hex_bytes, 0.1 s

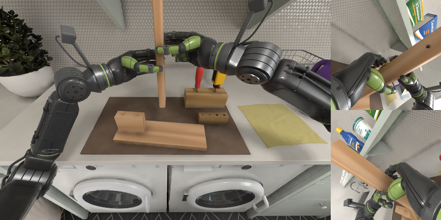R -11 108 376, -100 6 3, 3 -1 100, 52, tips 14 14 124, 23 81 125, 6 80 125, -10 42 56, -22 42 51. L -17 152 378, 100 -1 -3, -3 0 -100, 83, tips 15 3 124, 21 -95 126, 4 -95 125, -13 -95 122, -27 -90 109. Base. Head 0 41. Camera 441, 0 66 75, 100 0 0

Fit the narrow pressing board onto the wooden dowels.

8008008008008008009E2800800800800800800800800800800800800800800800800800800800800800286800800800800800800800800800800800800800800800800800800800800
